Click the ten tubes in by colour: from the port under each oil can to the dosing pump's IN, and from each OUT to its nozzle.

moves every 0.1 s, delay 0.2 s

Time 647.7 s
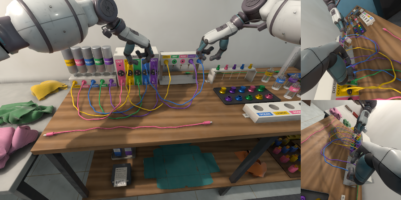C538 R570563411497599515401495512005t524540633i527576635m508554593e638519297 L485566402501599516405506468004t524460633i527424635m509446593e381524304 E495538

R499500475498517502500e523494472 L460498470498481499500e461490463
R499502475498516502500 L460498471498482498500e463491463
R499501475498516501500 L459498471497482498500e466492462
R498500475498516501500 L460498471498481499500e468493461
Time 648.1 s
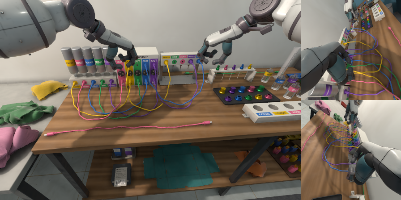C538 R569563400499599513407494537005t524540633i527576635m508554593e648516286 L468565390498599514418506443004t524460633i527424635m509446593e363519288 E495538

R498503474498516501500 L459501470498481499500e470498461
R500506474498517501500 L459503470497481499500e472501461
R499506473498517501500e515506478 L459505469497481499500e474502460
R499510472498516501500e514512480 L458510468498481499500e475504458
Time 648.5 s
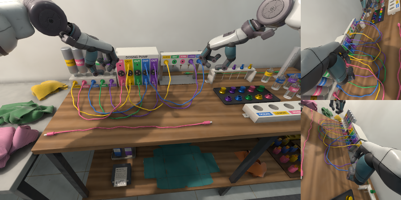C538 R569564389500599511419494558005t524540633i527576635m508554593e655515275 L450564377498599511437507423004t524460633i527424635m509446593e350518271 E495538

R499511473498516501500 L457510469498481499500
R499511473497517501500 L458511469497481499500
R498510472497517501500 L458511469497481499500
R499511472498516501500e508513486 L457511468498481499500
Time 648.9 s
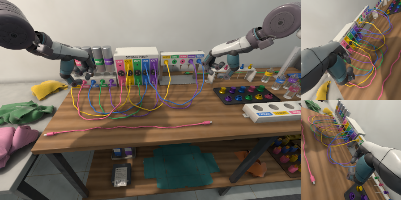C538 R568568377501600508435495576005t524540633i527576635m508554593e661519266 L432568363497600507461505408004t524460633i527424635m509446593e340521253 E495538

R499511473498516501500 L457511468498481499500
R500513474498516501500 L459512469498482499500
R499514475498516500500 L461515471498482499500e491509461
R499521478497515500500 L466522475497484499500
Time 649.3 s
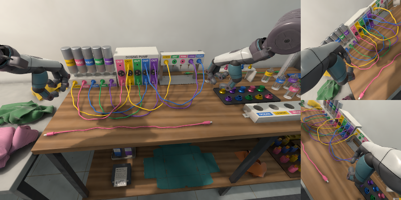C538 R568573365500600505456496590005t524540633i527576635m508554593e664524260 L414573350499600504488504401004t524460633i527424635m509446593e333527234 E495538

R499528482498513500500 L473528480498486500500
R500535487498510500500 L479534485498488500500
R499535490498508501500 L485535489498490500500
R499528493499506501500 L489528493499493500500
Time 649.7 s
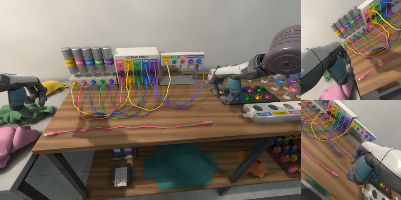C538 R568581357500600502474498596005t524540633i527576635m508554593e666526258 L402581340500600502509502400004t524460633i527424635m509446593e331531224 E495538

R500519496500504500500 L493519495499495500500
R500509497 L497509497
R500503499499501500500
L500500500
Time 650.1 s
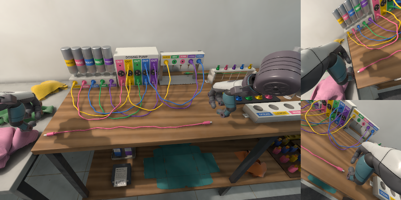C538 R567593353500600501483499599005t524540633i527576635m508554593e666530258 L396594336500600499521499402004t524460633i527424635m509446593e330534219 E495538

hold
hold
R493506498501500497500e496496508 L507506501500500503500
R486513497501500494500e491495521 L515513503499500505500
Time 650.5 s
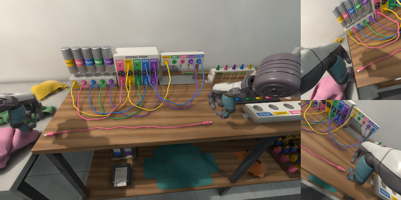C538 R567594353500600500484500599005t524540633i527576635m508554593e666530258 L396594336500600499521499402004t524460633i527424635m509446593e330534219 E495538

R479520498501500492500e486494531 L522521505498500507500
R477524498501500491500 L524524506498499508500
R479523498502500492500 L522524505498500508500e509495540
R485521498502500494500 L516522503499500506500e508499530
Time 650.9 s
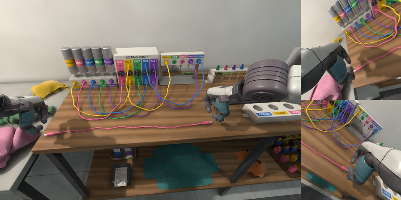C538 R561600352508600501484500599005t524540633i527576635m508554593e660527270 L403600337492600498521499402004t524460633i527424635m509446593e332534232 E495538

R492518498 L508517501500500503500e505503516
R497514499500500499500 L503515499500500501500e502502507
R500511499 L500511499e502502504
R501507500 L500507501
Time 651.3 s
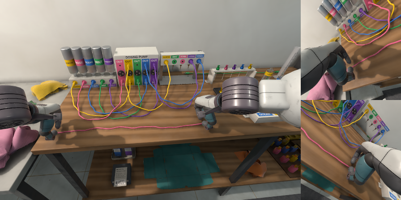C538 R556608352515599503484499599005t524540633i527576635m508554593e656528277 L408608338485599496522499402004t524460633i527424635m509446593e334534240 E495538

R501504500 L500503501
hold
Ri499501502
Rt500502500i500500501 Lt501498500i500500501
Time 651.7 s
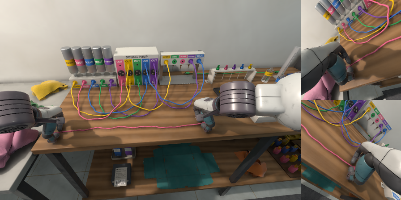C538 R556610352515599503484499599004t524540633i527576634m508554593e656529278 L408611338485599496522500402004t524460633i527425634m509446593e334534241 E495538

Rt500505500i500497501 Lt500494500i500504501
hold
Rt500504500i500497501 Li500504501
Rt500503500i500497501 Lt500497500i500504501
Rt500503500i500497501 Lt500497500i500504501
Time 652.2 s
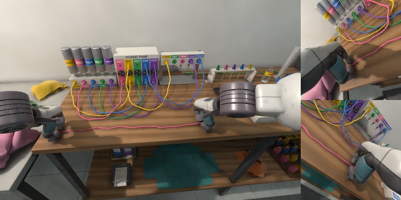C538 R556610352515599503484499599000t524545633i527573634m508554593e656529277 L408611338485599497522500402000t524455633i527428635m509446593e334534241 E495538

Rt500503500i500497501 Lt500497500i500504501
Rt500503500i500497501 Lt500496500i500504501
Rt500499500i500497501 Lt500495499i500505500
Rt500498500i500496501 Lt500495499
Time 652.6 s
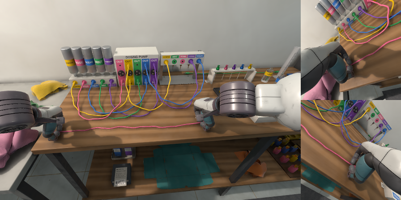C538 R556610352515599503484499599000t524547633i527571634m508554593e656529277 L408610339485599497522500402000t524453634i527431635m509446593e334534241 E495538

Lt501494496i501506497m500500499
Ri500496501 Lt503484490i503515491m500500496
Ri500496501 Lt504478485i505521486
Lt503481489i503517490m500500496
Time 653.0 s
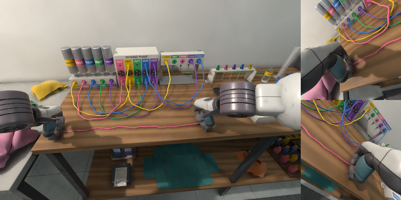C538 R556610352515599503484499599000t524545633i527568635m508554593e656529277 L408610339485599497522500402000t524451634i527433635m509446592e334534241 E495538

Ri501496500 Lt502485491i502513492m500500496
Rt501511495i502492496m500500498 Lt501487493i502511494m500500496
Rt503520489i504484490m500499496 Lt501490495i501508496m500500496
Rt504528483i505478484 Lt500493496i500506497m500500498
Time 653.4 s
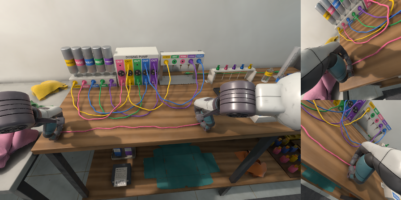C538 R556609352515599503484499599000t524544634i528566635m508554593e656529277 L408611338485599496522500402000t525450633i529435634m509446587e334534241 E495538

R500503499t503524485i504479486m500500496 L500501500t500495498i500503499m500500501
R500499499t502520488i504482489m500500496 L500498500t500497498i500502499
R499493499t501518490i503484491m500500496 L501492500m500500503
R497482500t501516491i503486491m500500496 L504482500m500500503
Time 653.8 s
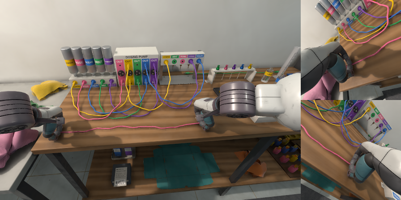C538 R556610352515599503484499599000t526549632i528564634m508554589e656529277 L408611338485599496522500402000t524450633i528434635m509446585e334534241 E495538

R495472500500499500500t500514493i502488493m500500496e498487501 L506472500500501500500
R495466500501496500500t500510495i502490495m500500496e501485496 L508467500499505500500m500500501e500493499
R496466499501492499500t499508496i501493496m500501497e505487490 L510466501499510501500e500490498
R499469499501487500500t498505497i499495498e507492485 L511469501498514501500e499489498
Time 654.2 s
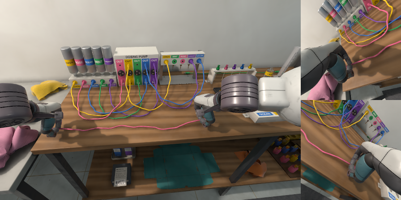C538 R554602352515599503483499599000t527549633i529565635m509554583e656525277 L410602338485599497520500402000t524451633i528433635m509446588e334532240 E495538

R501471501502484500500t497503498i497497499m500501501 L511470502498517501500m500500499e498491495
R502472501502483500500m500500504 L511472501498518501500
R502472501502483500500m500500505 L511473501499519501500
R502473501502483500500m500500504 L511473501499519501500
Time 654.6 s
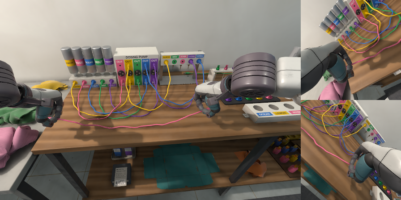C538 R554588352515598509464497593000t525548633i528566636m508555582e660522270 L414589339483598498499497400000t524451633i528433635m509446588e334528239 E495538

R502473503502483501500m500500503 L511473503498518501500m500500501e502489501
R501476509502483501500m500500502 L515475510498518501500
R499479516502483501500m500500502 L519478518498519501500
R497481524502484501500e498494504 L523482526498519501500m500500501
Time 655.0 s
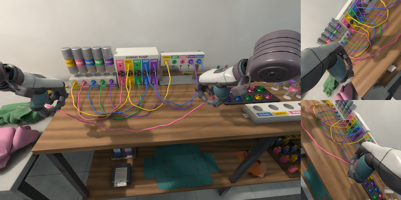C538 R555576353512598516442494581000t525548633i527566637m509554587e663522264 L419577340480598501472495404000t524451633i528433635m509446588e335524240 E495538

R496483528502484501500e494493510 L526484531499518501500
R496484530502483501500m500500501e492491513 L527484533499518501500
R496484531502483501500 L527484533500519501500
R496484531502483502500 L527485534500519501500
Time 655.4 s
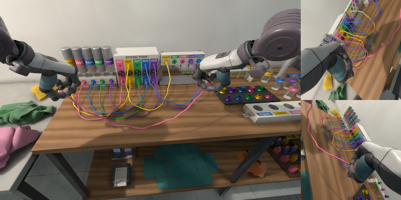C538 R553568363507597521424492564000t525548633i527566637m509554588e660519267 L430569351479598504447492416000t524451633i528433635m509446589e341518254 E495538

R496487531502483502500 L527487534500518501500
R496492533503484502500 L526493536501518499500e521496534
R497498535503484503500 L525499537502518497500e519501530
R497502536502484503500 L523504538503518496500e519506529
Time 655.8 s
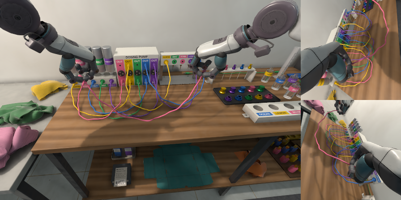C538 R551562377499597525411488543000t525548633i527566637m509554589e655518276 L441563366479597509426491434000t524451633i528433635m509446589e350515270 E495538

R497505536502485504500 L523508538504518496500
R497505537502485504500e480512530 L523508540504518495500
R497506537502485504500e477510530 L522508539504518494500
R497506537502485503500 L521509538504517494500
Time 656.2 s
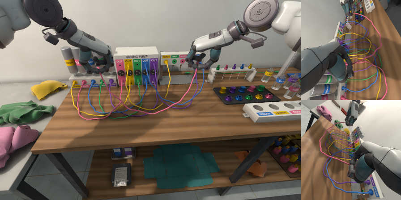C538 R549562392488596526404483522000t525548633i527566637m509554589e648522287 L452564382488598518410497456000t524451633i528433635m509446589e359519283 E495538

R497508535502487503500 L518511536504515493500
R497510531502491502500 L512512532505512491500
R498513525502495501500 L505514526505509488500
R498510517501498500500e486503513 L499512517504506489500
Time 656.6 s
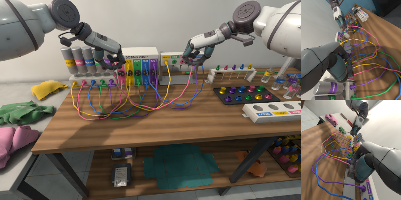C538 R548566407478594525403477501000t525548633i527566637m509554589e637528300 L461569399503597524403508478000t524451633i528433635m509446589e368529294 E495538

R499507510 L497509510502503491500
R499502504 L499504504
R501502501
R501500500m500500499 L501499499501500500500m500500499
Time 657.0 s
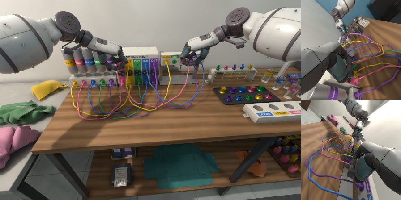C538 R547570414477594524403477498000t525548633i527566637m509554589e633530304 L462573406519595526404523486000t524451633i528433635m509446589e370539296 E495538

hold
hold
hold
hold
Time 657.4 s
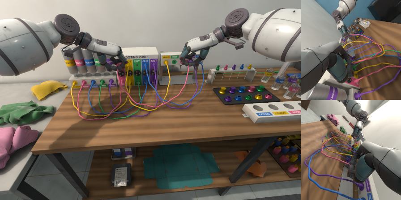C538 R547570414477594525403477498000t525548633i527566637m509554588e632530304 L462574406519594527404524486000t524451633i528433635m509446588e369539295 E495538

hold
hold
R498503503498500495500 L500503504498499503500
R497505506496501490500 L500505508497498505500
R495506509495501487500 L501506510496497507500e513487511
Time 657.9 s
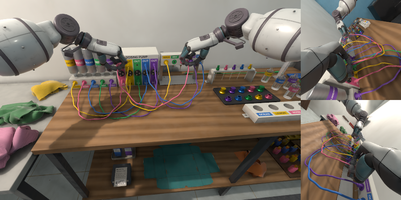C538 R547571415480595524402479498000t525548634i527566637m509554588e631529305 L462574406518595527403522486000t524451633i528433635m509446588e370538296 E495538

R496508509495502487500 L500507509496497507500e513486511
R496507509495502488500 L501507509496497507500
R497508510496502489500 L500509510497497506500
R497505510498501493500 L500506510
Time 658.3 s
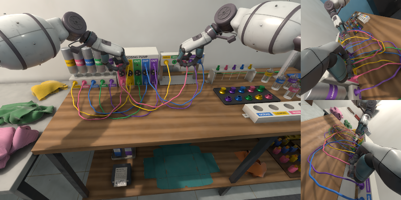C538 R546574418497599517400497501000t525548634i527566637m509554588e622524312 L462577410507597521403511481000t524451633i528433635m509446588e376534301 E495538

R499504508499500497500 L499504508
R500501506 L499501506
R499499505 L501499505
R499499504 L500499504
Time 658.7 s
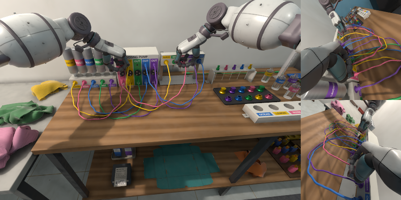C538 R546576421503599514400503502000t525548634i527566637m509554588e616523315 L462579413504598520403509479000t524452633i527432636m509446588e379534303 E495538

R500500504 L499500504t501494498i501505498m500500499
R500500504 L499500504m500500498
hold
R500500503 L500500503t501495498i501504498
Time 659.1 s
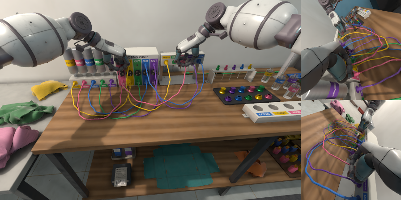C538 R546576423503599514400503502000t525548633i527566637m509554588e615523317 L461579415504598520403509479000t524452634i528433636m509446587e380534304 E495538

Lm500500501
Lm500500502
hold
Rm500500501
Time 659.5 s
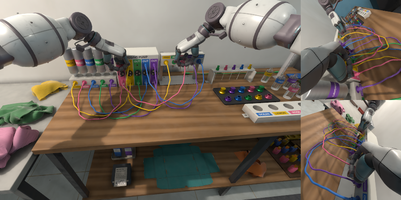C538 R545575423503599515400503502000t525548633i527566637m509554588e614523317 L461579415504598520403509479000t524452634i528433636m509446587e380534304 E495538

R501501504 L500501499m500500501
R501501505e496495502 L500501495
R500501506e496497501 L500502496499500500500
R500500506i501495497 L500503499t501494497i500505497
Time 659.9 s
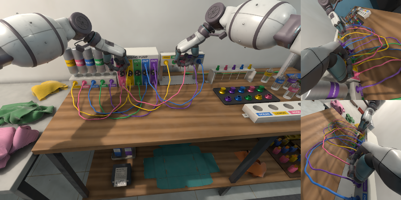C538 R545576423503599514400503502000t525548633i527566636m509554589e614522317 L461579414504598521403509479000t524452634i528433636m509446588e379534304 E495538

L500503503m500500499
L500503504t501493497i501506497m500500498
R501501506 L500501506m500500497
L500501506t502492496i502507496
